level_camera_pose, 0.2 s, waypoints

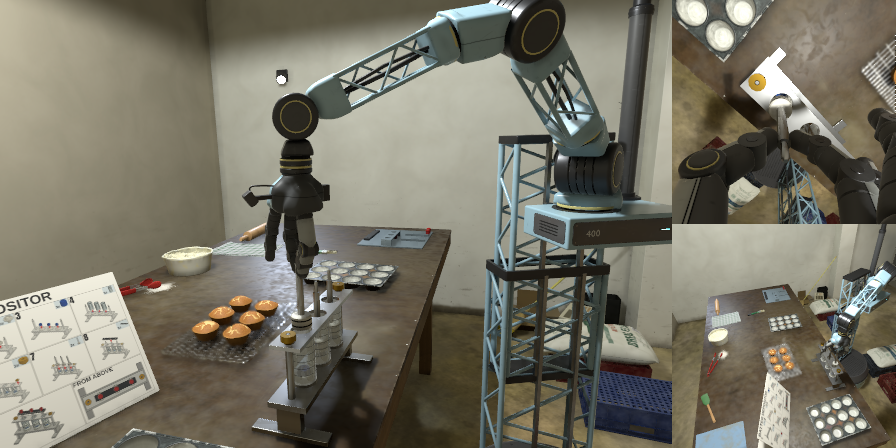R -80 242 814, -2 100 3, -42 -4 91, 7, tips 0 -17 175, 30 95 176, 0 14 177, -30 94 176. Base. Camera 566, -1 20 98, 100 3 0
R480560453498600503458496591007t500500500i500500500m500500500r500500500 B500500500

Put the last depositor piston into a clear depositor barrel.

R480561453498600505458495591000t500518492i500501500m500472486
